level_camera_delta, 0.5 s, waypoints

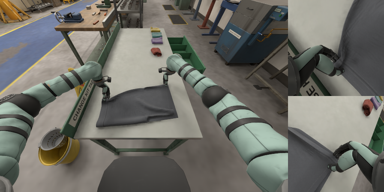R 159 507 507, 0 92 -39, 0 39 92, 30, tips 13 18 104, 18 61 105, 4 61 105. L -243 500 367, 0 76 -65, 0 -65 -76, 30, tips 13 -18 105, 18 -61 105, 3 -61 105. Base. Head 0 45. Camera 749, 0 79 61, 100 0 0

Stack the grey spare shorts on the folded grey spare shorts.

R499501544529500500499t500500500i500500500m500500500 L500496522549500500499t500501500i500500500m500500500 B500500500
